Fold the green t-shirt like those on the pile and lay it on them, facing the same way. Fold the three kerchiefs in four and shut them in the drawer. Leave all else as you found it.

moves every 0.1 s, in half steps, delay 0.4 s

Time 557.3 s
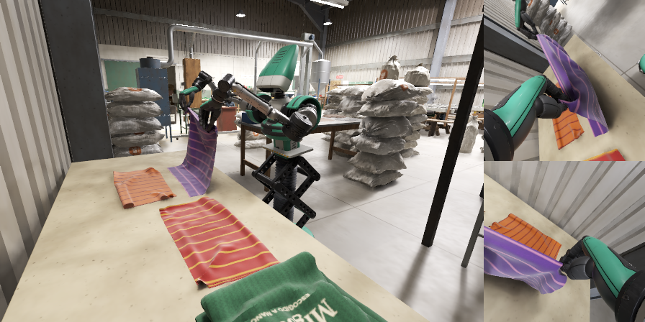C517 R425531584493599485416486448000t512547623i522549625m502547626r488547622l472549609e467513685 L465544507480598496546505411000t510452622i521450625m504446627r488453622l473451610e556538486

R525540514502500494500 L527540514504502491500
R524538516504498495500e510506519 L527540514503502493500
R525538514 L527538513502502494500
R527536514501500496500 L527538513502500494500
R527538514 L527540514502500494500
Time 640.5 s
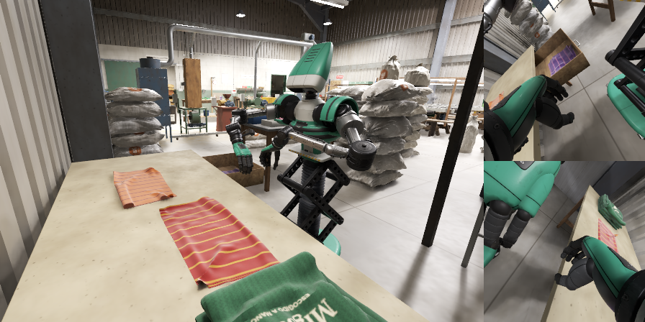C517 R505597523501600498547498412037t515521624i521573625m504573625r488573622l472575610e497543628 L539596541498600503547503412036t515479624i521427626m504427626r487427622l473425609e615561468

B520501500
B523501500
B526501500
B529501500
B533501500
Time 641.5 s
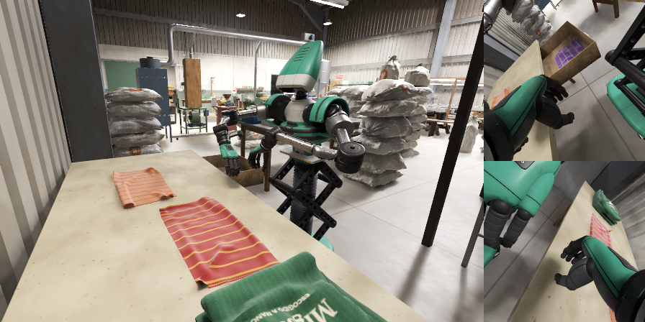C517 R487596512501600497547497412037t515521624i521573625m504573625r488573622l472575610e477543616 L520596531498600502547503412036t515479624i521427626m504427626r487427622l473425609e595561456

B541502500
B542502501
B541503501
B540503500
B539502500
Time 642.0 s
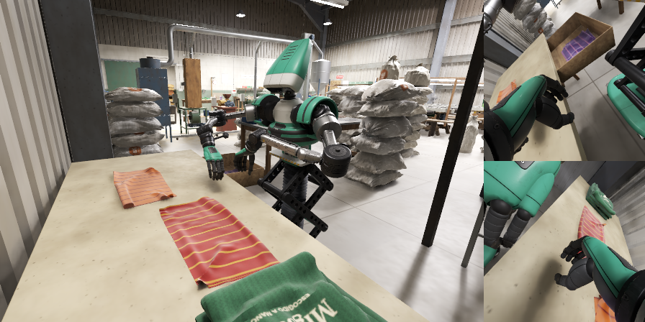C517 R468597501501600498548497412037t515521624i521573625m504573625r488573622l472575610e458543604 L502596519498600502547503412036t515479624i521427626m504427626r487427622l473425609e576561445

B538502500
B536502500
B533502501
B530501501
B528501500
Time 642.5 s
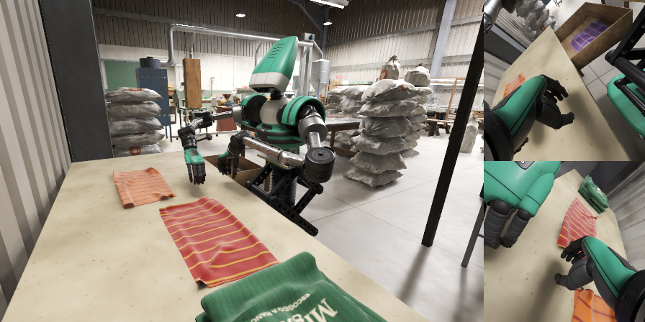C517 R450597489501600498548497412037t515521624i521573625m504573625r488573622l472575610e439543593 L483596507498600502548503412036t515479624i521427626m504427626r487427622l473425609e558561433

B525501500
B521501500
B517501500
B513501500
B509501500
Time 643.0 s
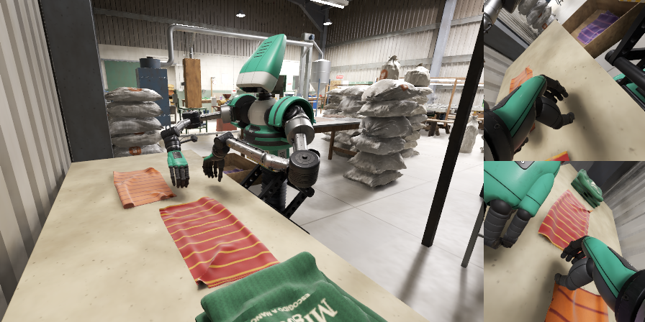C517 R436597481501600498548497412037t515521624i521573625m504573625r488573622l472575610e428543585 L470596499498600502548503412036t515479624i521427626m504427626r487427622l473425609e546561426

B505500500
hold
hold
hold
hold
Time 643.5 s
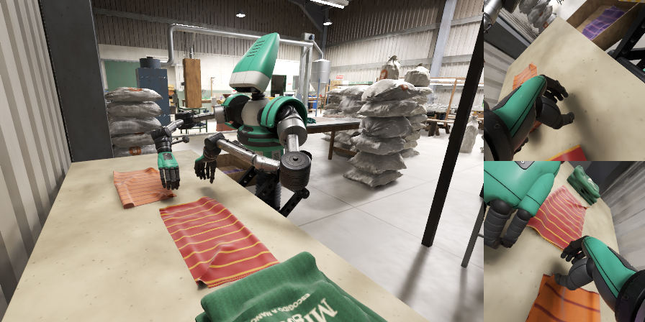C517 R429597476501600498548497412037t515521624i521573625m504573625r488573622l472575610e420543581 L463596495499600502548503412036t515479624i521427626m504427626r487427622l473425609e539561422

hold
R485494505t500494500i500505500m500505500r500506500l500506500 L485496505t500505500i500496500m500495500r500495500l500495500
R467488513t500489500i500511500m500511500r500511500l500511500 L470490512t500510500i500490500m500490500r500489500l500492500
R450484519499500502500t500484500i500516500m500516500r500514500l500515499 L455486517t500515500i500485500m500485500r500486500l500485500
R438484523r500511500 L444484519t500513500i500488500m500488500r500488500l500488499
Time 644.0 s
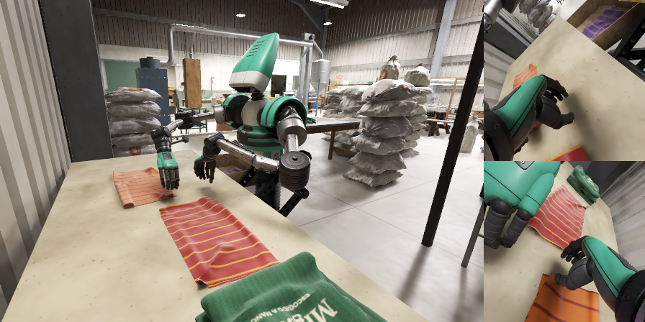C517 R429597476501600498548497412037t515521624i521573625m504573625r488573622l472575610e420543581 L463596495498600502548503412036t515479624i521427626m504427626r487427622l473425609e539561422

R426480525499502504500i500506500m500506500r500507500 L435482525t500508500l500493499
R420480530 L427482528
R419482533499500502500 L425484529
R418486535499500504500 L423486528500500500500
R420490536 L423490528
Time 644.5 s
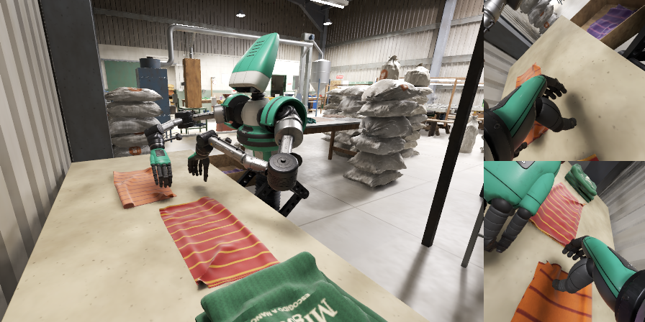C517 R417593481500600497548498412068t515506624i521589625m504589625r488588622l472591609e420542584 L452593498499600502548503412067t515494625i521412626m504412626r487412622l473410609e524564426

R421494534499500504500 L423494528
R420498536499500504500 L422498530
R421498539498500506500 L422500530
R421498539498500506500 L422500530
R421500539498500506500 L421500532
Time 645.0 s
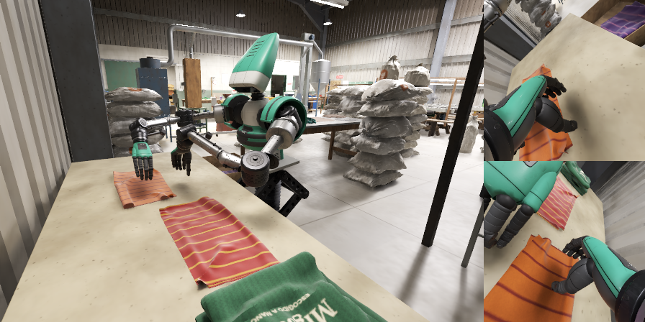C517 R394589490497600496547497412070t515504624i521589625m504589625r488590622l472591609e419541586 L431589507500600502547502412070t515496624i521411626m504411626r487410622l473411609e504563437

R428500537 L427498530501500503500
R438500534499502504500 L434498526
R449498528498502506500 L447500521
R462498522 L462500516
R481498510 L479500509499500502500
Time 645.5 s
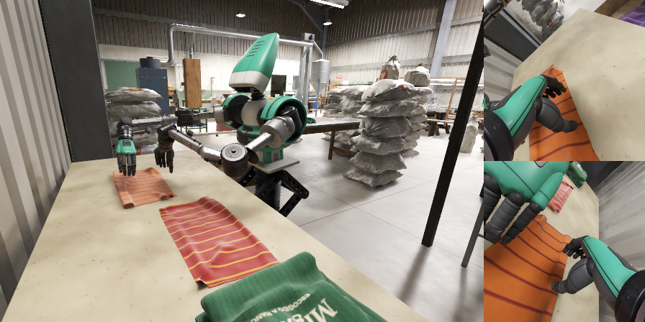C517 R373589500493600493548497412070t515504624i521589625m504589625r488590622l472591609e420540581 L409589515500600502547502412070t515496624i521411626m504411626r487410622l473411609e488559452

R495498502 L493498502
hold
hold
hold
hold
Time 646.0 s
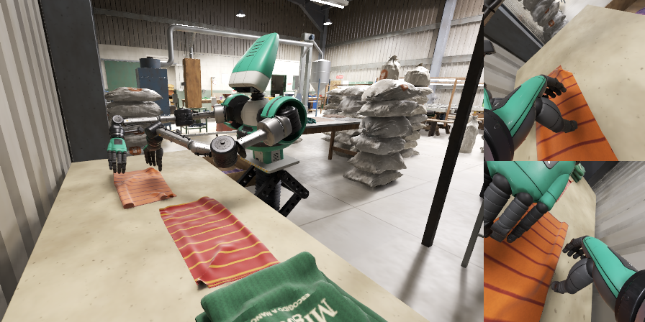C517 R362589506491599492547497412070t515504624i521589625m504589625r488590622l472591609e420539577 L399589520499600502547502412070t515496624i521411626m504411626r487410622l473411609e482556460

hold
R498498499
hold
hold
hold
B501500500
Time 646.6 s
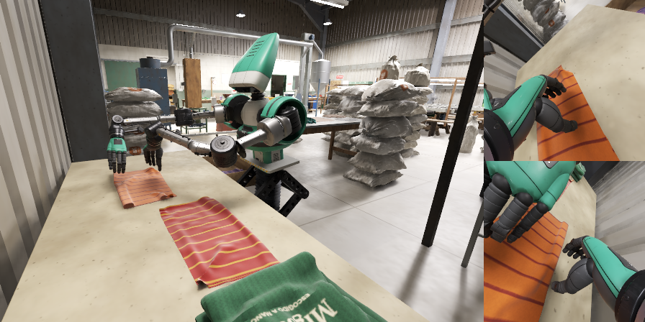C517 R362589506491599492547497412070t515504624i521589625m504589625r488590622l472591609e420539576 L399589520499600502547502412070t515496624i521411626m504411626r487410622l473411609e482556460

B505500500
B513500500
B520500500
B521500500
B518500500
B511500500
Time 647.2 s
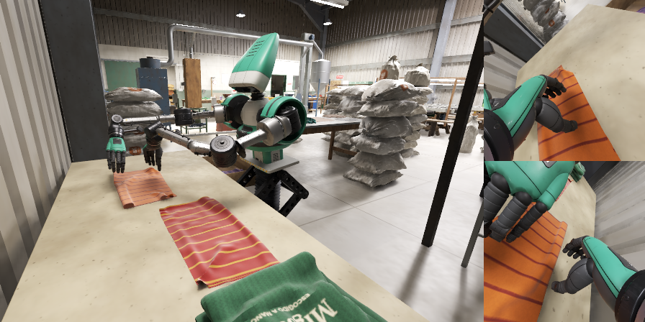C517 R360588505490599492547497412070t515504624i521589625m504589625r488590622l472591609e418539575 L397589519499600502547502412070t515496624i521411626m504411626r487410622l473411609e480556459

hold
hold
hold
hold
hold
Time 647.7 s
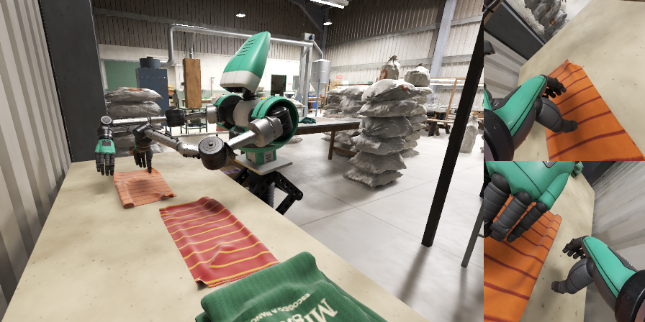C517 R352590501491599492547497412070t515504624i521589625m504589625r488590622l472591609e411539571 L389590514499600502547502412070t515496624i521411626m504411626r487410622l473411609e473556455

hold
hold
R504498501 L504498501
R508502501 L505502504
R512508502501500498500 L506508507
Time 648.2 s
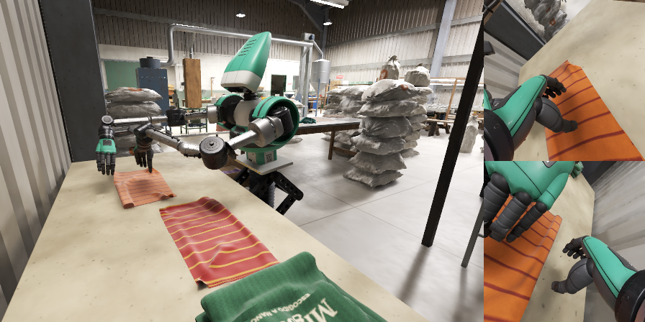C517 R353589501491599492547497412070t515504624i521589625m504589625r488590622l472591609e411539571 L390590515499600502547502412070t515496624i521411626m504411626r487410622l473411609e473556455

R520512503 L509512510
R526516505501500496500 L513514511
R528518504501500496500 L515518512
R526522504501500496500 L515522512
R524524505503500497500 L513522511
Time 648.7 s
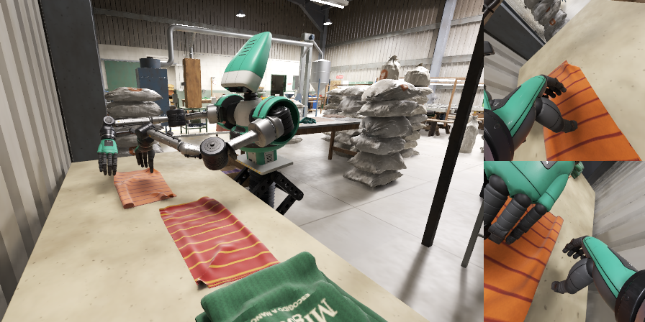C517 R356591501491599492547497412070t515504624i521589625m504589625r488590622l472591609e411540575 L391591516499600502547502412070t515496624i521411626m504411626r487410622l473411609e474557455

R520526503501500496500 L512524509
R516528504501500496500 L510526508
R512528502501498496500 L509526505
R507530503 L506528502
R504530501501500498500 L504530501
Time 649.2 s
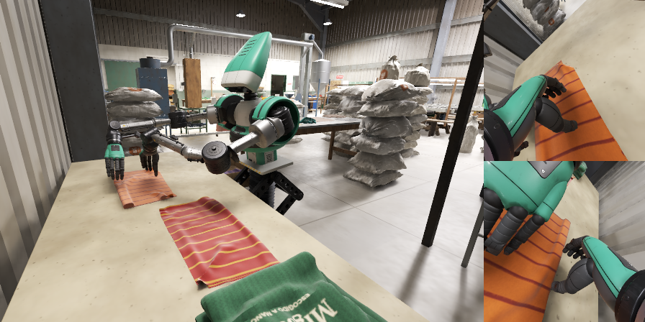C517 R362597503495600494547498412070t515504624i521589625m504589625r488590622l472591609e411543581 L395597519499600502547502412070t515496624i521411626m504411626r487410622l473411609e476561454

R502528501 L503530503
R504528501 L504528501
R501524503 L502522501
R500516500 L500516500
R500508500
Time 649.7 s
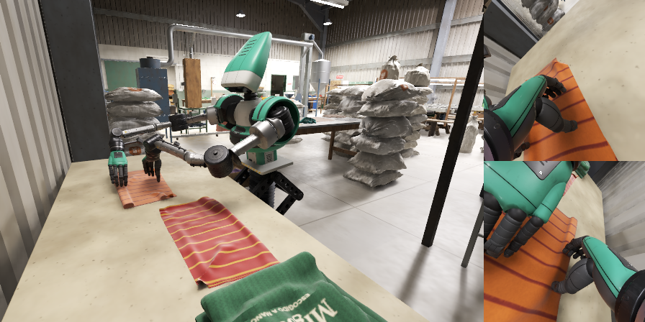C517 R364605503497600495547497412070t515504624i521589625m504589625r488590622l472591609e412547581 L396605520499600502547502412070t515496624i521411626m504411626r487410622l473411609e478565455

hold
hold
Lt500499500
hold
R500504500 L502504501
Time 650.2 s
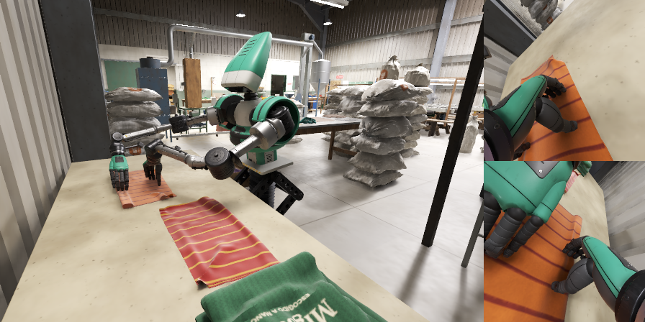C517 R365609503497600495547497412070t515504624i521589625m504589625r488590622l472591609e412548580 L396608520499600502547502412070t515496624i521411626m504411626r487410622l473411609e478566456

R500506500 L500506500
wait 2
Rt501500500r499500499
L501506498t501498500
Rt501504500i500496500m500497500r500497500l500497501 Lt500496500i500502500m500503500r500503500l499501500
Rt501506500i500494500m500495500r500494501l500495501 Lt500494500i500504500m500505500r500505500l499503500
Rm500495500 Lr500505500
Rt500506500i500495500m500495500r500495500l500497500 Li500504500m500505500r500505500l500500499
Rt500506500i500495500m500495500r500495500l500497499 Lt501494501i500504500m500505500r500505500l500498498
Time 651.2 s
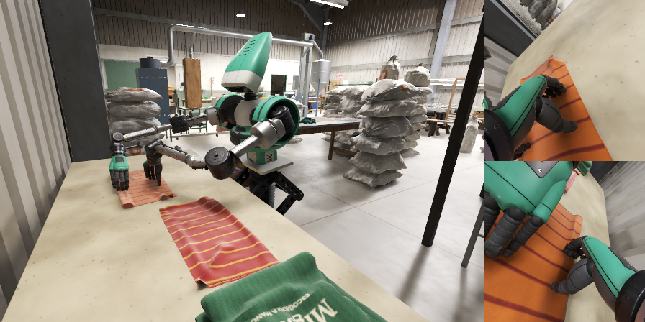C517 R365609503496600495547498412070t515504624i521589625m504589625r487590621l472591609e412548580 L396608520499600502547502412070t515496624i521411626m504411626r487410622l473411609e478566456

Rt500506500i500495500m500495500r500495500l500497500 Li500504500m500505500r500505500l499497498
Rt501506500i500495500m500495500r500495500l500496500 Lt501494500i500505500m500505500r500505500l499492498
Rt501506500i500495500m500495500r500495500l500495500 Lt501495500i500505500m500505500r500505500
Rt501506500i500495500m500495500r500495500 Li500505500m500506500r500505500
Rt501506500i500495500m500495500r500495500l500496500 Lt500495500i500505500m500506500r500505500
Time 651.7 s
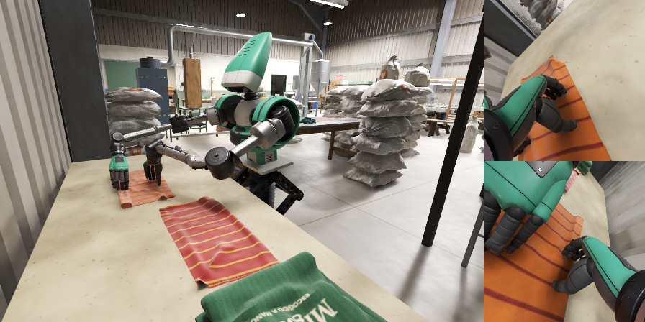C517 R365609503496600496547498412058t514508624i521581625m504581625r487581622l473584609e412548580 L396608520499600502547502412061t514494624i521417626m504418626r487419622l474418611e478566456

Ri500495500m500495500r500495500l500496500 Li500506500m500506500r500505500
Rt500506500i500495500m500495500r500494500l500495500 Lt500494500i500506500m500506500r500505500
Ri500495500m500495500r500494500l500496500 Lt501494500i500506500m500506500r500505500
Rt500506500i500495500m500495500r500494500l500496500 Lt501494500i500506500m500506500r500505500
Ri500495500m500495500r500494500l500495500 Lt501494500i500506500m500506500r500505500
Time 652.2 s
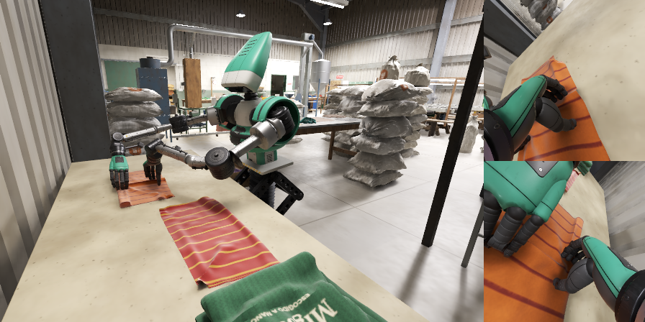C517 R365609503496600496547498412046t515513624i521573625m504573625r487574622l473577609e412548580 L396608520499600502547502412051t514491624i521424626m504426626r487426622l472410609e478566456

Rt501505500i500495500m500495500r500494500 Lt501494500i500507499m500506499r500505500
Rt501505500i500495500m500495500r500494500l500495500 Lt501494500i500507499m500506499r500505500
Rt501505500i500495500m500495500r500494500l500495500 Lt501494500i500506500m500506500r500505500
Rt501505500i500495500m500495500r500494500l500495500 Li500504500r500505500
Rt500505500i500494500m500495500r500494500l500495500 Lt500494500i500504500m500505500r500505500
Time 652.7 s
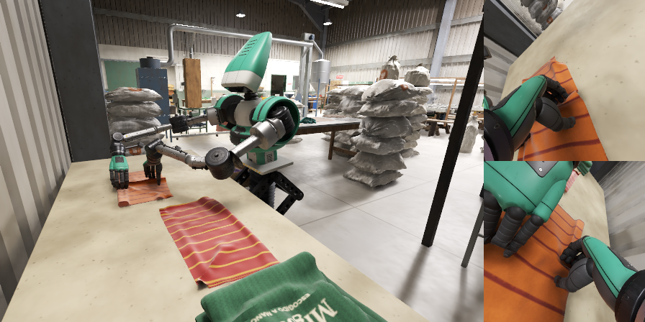C517 R365609503496600495547498412034t514517624i521566625m504565625r487565622l473570609e412548580 L396608520499600502547502412038t514487624i521432626m504435626r487434622l472410609e478566456

Rt500505500i500494500m500495500r500494499l499495500 Lt500494500i500505500m500506500r500505500
Rt500506500i500494499m500495500r500494499l499495500 Lt500493500i500505500m500506500r500505500
Rt500506500i500493499m500495500r500494500l500495500 Lt501493500i500505500m500506500r500506500
Rt500506500i500494500m500495500r500495500l500494500 Lt501493500i500506500m500506500r500506500
Rt500507500i500495500m500495500r500496500l500494500 Lt501493500i500506500m500506500r500506500
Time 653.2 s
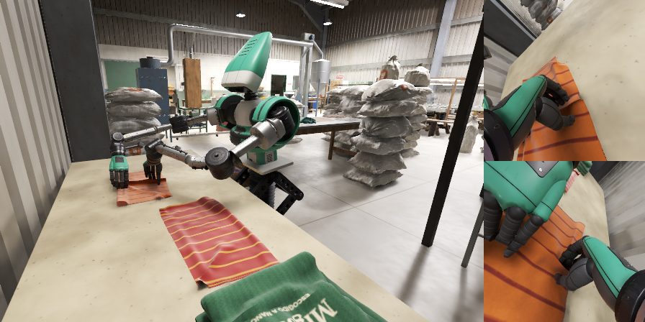C517 R365609503497600495547497412021t515522624i521559626m504558625r487556622l473563609e412548580 L396608520499600502547502412027t514483625i521440625m504442626r488442622l472410609e478566456

Rt501507500i500494499m500495500l500494500 Lt501492499i500506499m500505499r500505500
Rt501507500i500494498m500496500l500494500 Lt501492499i500506498
Rt501508500 Lt500492500
Rt500506499 Lm500501500
Rt502518494i499492497m500495497 Lt501492498m500502499
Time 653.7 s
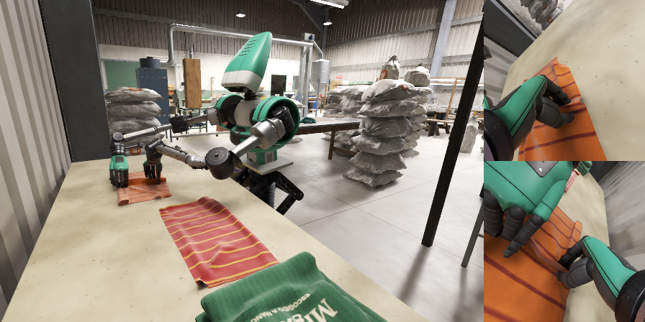C517 R365609503496600495547497412007t514529625i521551626m504550626r487548622l472554609e412548580 L396608520499600502547502412011t515476625i521449626m504451626r488450622l472410609e478566456

Rt504531487i498484493m501491495 Lt503477492i499510496m501507497l500501500
Rt506540479i497478489m501488493 Lt505464484i498517491m501510494
R500506500 Lt505463482i497519490m501511494l500502501
Ll500503501
Ri497479489
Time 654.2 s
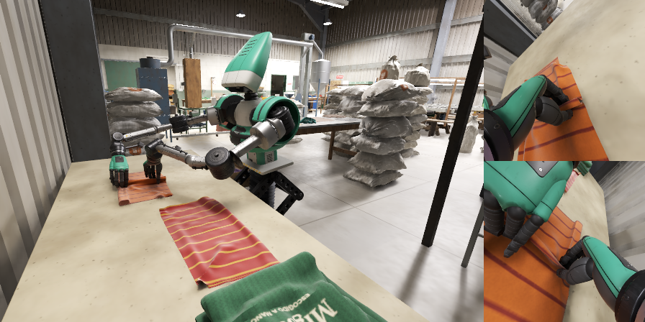C517 R365609503496600495547497412000t515534625i521548625m504548626r487547622l472549609e412548580 L396608520499600502547502412002t514470624i521453624m504453625r488453622l472410609e478566456

Rt505540480 Lt505463482i497519490l500501500
hold
hold
Rt505540479 Lt505462481i497520489
Ll500501500
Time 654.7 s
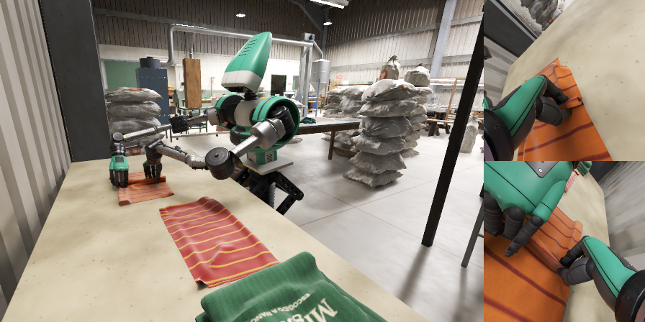C517 R365609503497600495547497412000t515534624i521547625m505548626r487547622l472549609e412548580 L396608520498600502547503412000t515468624i521454624m505453625r488452622l472413610e478566456

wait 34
R500500500 L501500498
R500492500 L501494498
R500482500 L502484501
R502472501 L502472501
R502466501 L502466501
R502464501 L502466501
R502464501 L502466501
R502466501 L502466501
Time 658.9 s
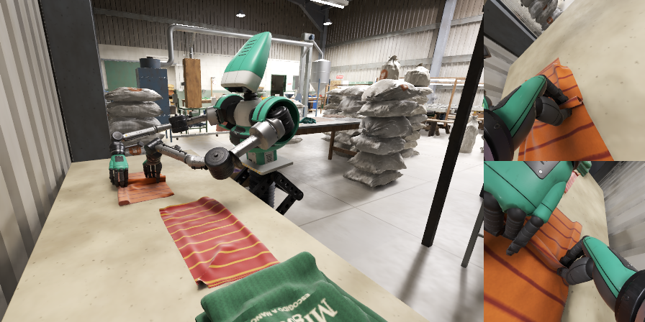C517 R365607503497600495547497412000t515535624i521548625m505548626r487547622l472549609e412547581 L396606520499600502547502412000t515468624i521454624m505453625r488452622l472414610e478565455

R502464501 L502464501
R502466501 L502464501e494480493
R502468501 L501468503
R502470501 L502472501
R500478500 L502478501
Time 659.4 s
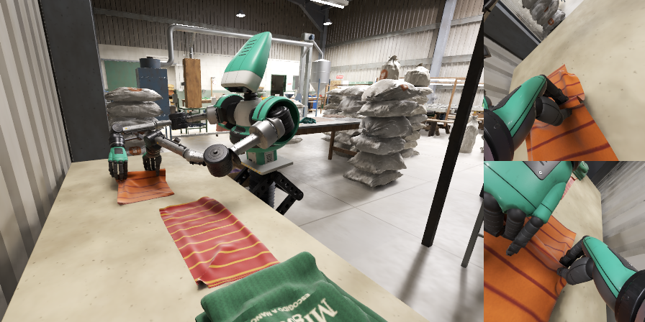C517 R365597503497600495547497412000t515535624i521548625m505549626r487547622l472549609e411543584 L397597520499600502547502412000t515468624i521454624m505453625r488452622l472414610e477562454

R500484500 L500484500
R500490500 L500490500
hold
hold
hold
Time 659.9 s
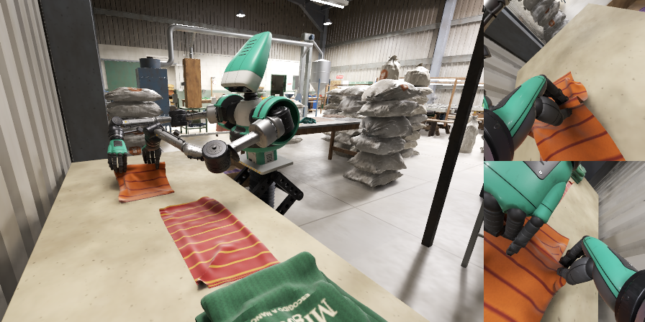C517 R365590504497600495547497412000t515535624i521548625m505549626r487547622l472549609e411541584 L397589520499600502547502412000t515468624i521454624m505453625r488452622l472414610e475559453

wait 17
R502488501 L500490500
R502476501 L500478500
R502466501 L501466503
R502460501 L502458501
R502452501 L502452501
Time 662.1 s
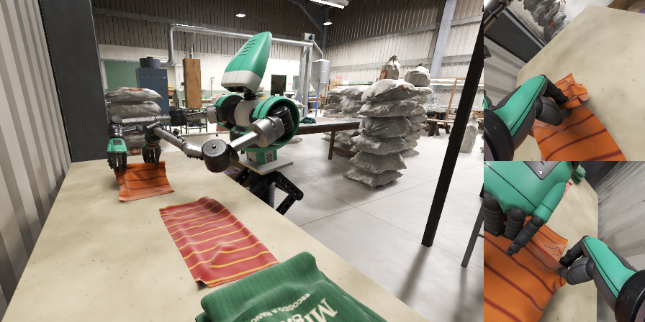C517 R365589504497600495547497412000t515535624i521548625m505549626r487547622l472549609e411540584 L397588520499600502547502412000t515468624i521454624m505453625r488453622l472414610e475558453

R502450501 L502450501
R502450501 L504450501
R504452501 L504450501
R504454501 L503454503
R504454501 L503454503
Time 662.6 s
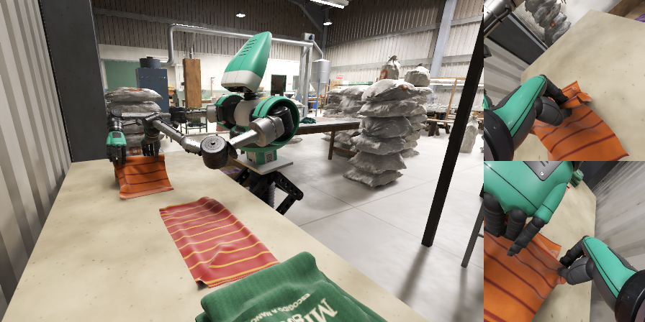C517 R365578504497600495547497412000t515535624i521548625m505549626r487547622l472549609e410536585 L397578521499600502547502412000t515468624i521454624m505453625r488453622l472414610e473553453

R506456502 L506456502
R509458504501500498500 L509458504
R514458508 L514460508
R520460510501500496500 L519458512e498478493
R527462514 L527462514
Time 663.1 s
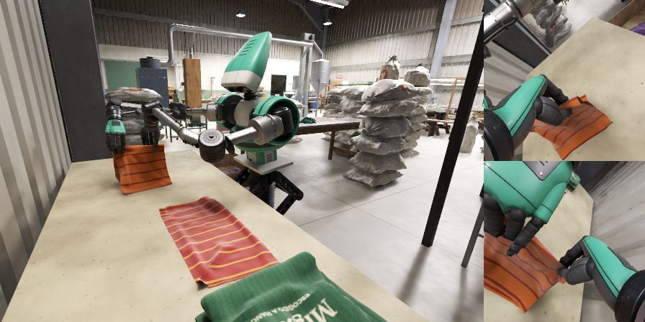C517 R366566504497600495547497412000t515535624i521548625m505549626r487547622l472549609e410531585 L398565521499600502547502412000t515468624i521454624m505453625r488453622l472414610e471548453

R530464516503500497500 L530464516
R532468518503500497500 L532466517
R532472517501500496500 L532472517
R527478513 L527478514
R520484510501500498500 L519484512
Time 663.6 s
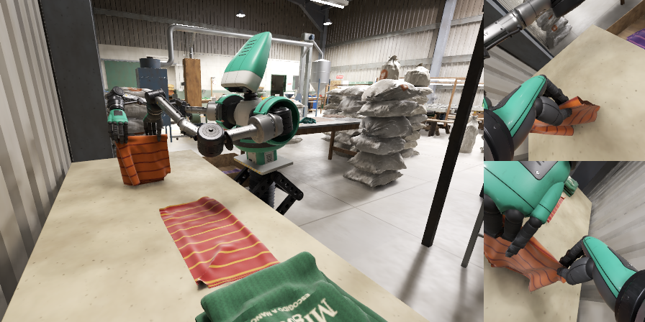C517 R371555507499600496547497412000t515535624i521548625m505549626r487547622l472549609e410527589 L403555524499600502547502412000t515468624i521454624m505453625r488453622l472414610e471543452

R511490506 L511490506
R503496503501500498500
R500500500
hold
hold
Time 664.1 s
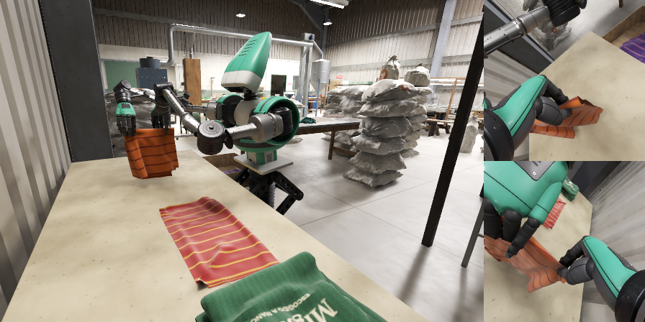C517 R378549510500600498547498412000t515535624i521548625m505549626r487547622l472549609e411526594 L410548527499600502547502412000t515468624i521454624m505453625r488453622l472414610e471541452

hold
hold
hold
hold
hold
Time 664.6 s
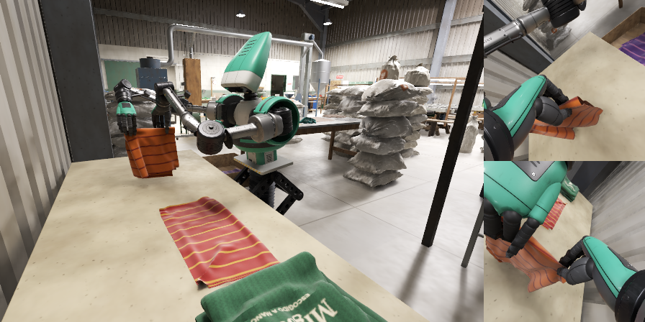C517 R378549510501600498547498412000t515535624i521548625m505549626r487547622l472549609e411526594 L410548527499600502547502412000t515468624i521454624m505453625r488453622l472414610e471541452

hold
hold
hold
hold
hold
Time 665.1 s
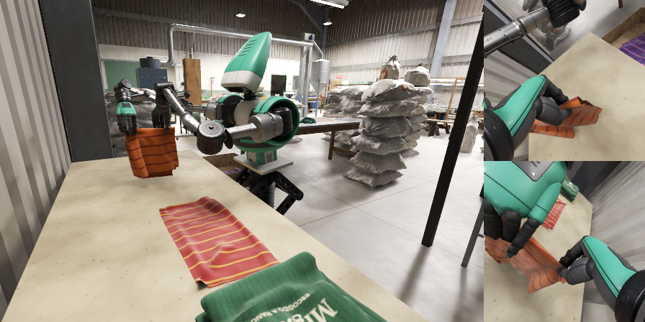C517 R378549510501600498547498412000t515535624i521548625m505549626r487547622l472549609e411526594 L410548527499600502547502412000t515468624i521454624m505453625r488453622l472414610e471541452

hold
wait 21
R504498501499500502500 L503500503
R509496504496500505500 L507498505
R513496505495500509500 L512498509501500498500
R517496506494500511500 L514498509
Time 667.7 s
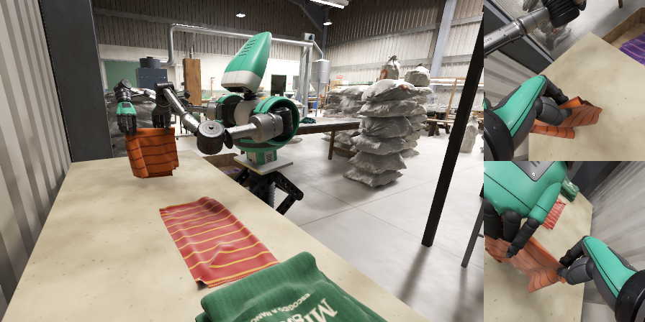C517 R378549510501600498547498412000t515535624i521548625m505549626r487547622l472549609e411526594 L410548527499600502547502412000t515468624i521454624m505453625r488453622l472414610e471541452

R519496507494500511500 L515498512503500499500
R521496508494500511500 L515498510503500497500
R522496509493500512500 L517496511
R522494509493500512500 L517496513501500498500
R521494508494500511500 L515498512501500498500
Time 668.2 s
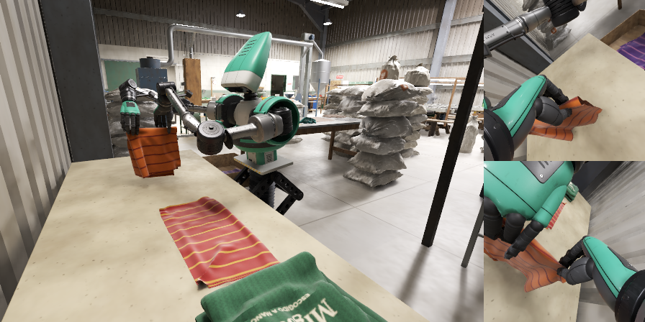C517 R382548512493600494547497412000t515535624i521548625m505549626r487547622l472549609e413527601 L413548530500600503547503412000t515468624i521454624m505453625r488453622l472414610e471542452

R519496507495498509500 L514498509501500496500
R515498506495498507500 L512498509
R511498504498500506500 L508498507
R506498502499500504500
hold
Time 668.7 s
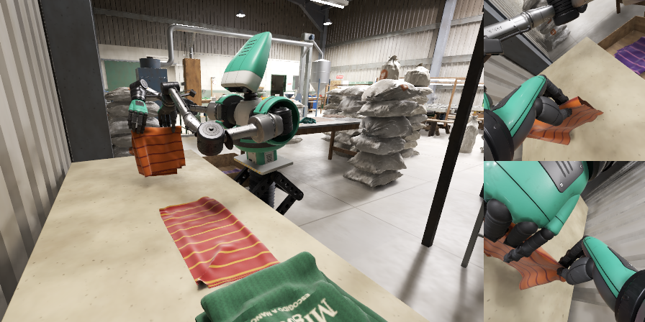C517 R387547514483598488548497412000t515535624i521548625m505549626r487547622l472549609e416528609 L417548532503600504547503412000t515468624i521454624m505453625r488453622l472414610e471543452

hold
hold
hold
hold
hold
